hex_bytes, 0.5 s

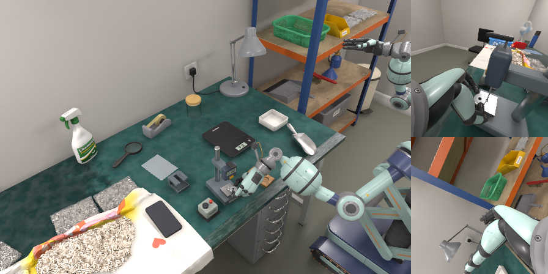R 644 695 1432, -100 -4 -7, -8 26 96, 96, tips 15 -12 123, 21 106 124, 4 106 125, -13 107 122. L 72 1025 866, -62 75 21, 31 0 95, 14, tips 17 -25 106, 18 -65 108, 6 -44 66, -10 -42 59. Camera 1072, -2 65 76, 100 4 0

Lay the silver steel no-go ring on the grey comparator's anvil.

7FB7FF7FD80080080000080080080080080080080080080080080080081C80282A800800800E17800800800800800800800800800800800800
